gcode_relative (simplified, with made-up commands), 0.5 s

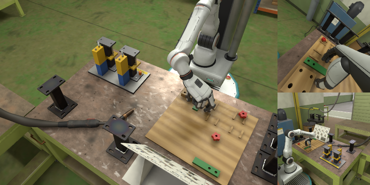R 527 142 38, 0 0 -100, 6 100 0, 83, tips 21 14 177, 34 118 178, 9 118 178, -14 57 94, -31 55 85. Base. Camera 1283 312 981, -53 -39 -76, -54 84 -5

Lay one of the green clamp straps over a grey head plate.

G91 G1 X-0.5 Y0.1 Z-8.8 A0.1 B-0.3 C-0.5 S47.1
M100 (thumb) 0.0 13.3 0.1
M100 (index) 0.0 -14.8 0.1
M100 (middle) 0.0 -14.7 -0.1
